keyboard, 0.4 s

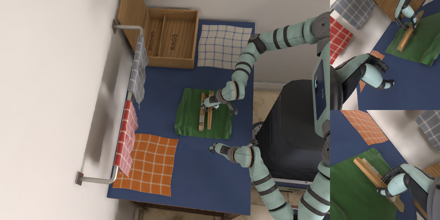R 88 1308 538, 3 100 0, -100 3 7, 16, tips 13 25 105, 18 53 105, 3 53 105. L 115 1282 330, -7 100 5, 89 9 -45, 30, tips 13 -18 104, 18 -61 105, 3 -61 105. Base. Camera 1364, -8 92 38, 100 9 0

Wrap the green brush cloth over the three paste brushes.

R> a30 f4 w5 l1 x15
